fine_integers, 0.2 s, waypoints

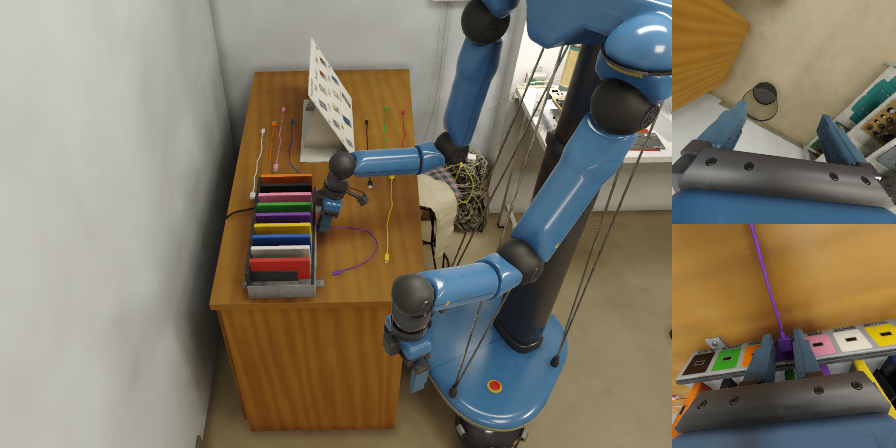R 486 -299 790, 23 -11 -97, 41 91 0, 27. L 565 297 928, 0 0 -100, 0 100 0, 94. Base. Camera 945 822 1915, -30 -67 -68, -91 42 -1
48560,-29870,78977,6033,28231,-792,2677,56537,29695,92814,0,31412,10,9400,0,0,0

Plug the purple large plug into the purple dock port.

48415,-29822,79034,6015,28176,-885,2676,56496,29721,92813,0,31406,4,9400,-26,11,-1
